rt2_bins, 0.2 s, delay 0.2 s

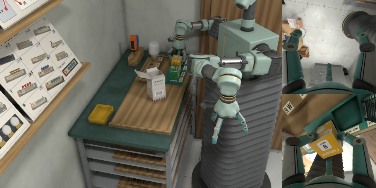R 157 -533 140, 14 2 -99, -98 13 -13, 63, tips 0 -43 146, 28 16 146, -37 22 146. L 424 438 357, 0 0 -100, 0 -100 0, 142, tips 0 82 147, 71 -41 147, -71 -41 147. Base. Camera 1047 1276 1241, -26 -78 -57, -93 36 -6

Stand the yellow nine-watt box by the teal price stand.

0 128 128 124 130 127 128 170 128 128 128 128 128 128 128 128 128 128 128 128 128 128 128 0 128 128 128 128 128 128 128 128 128 128 128 128
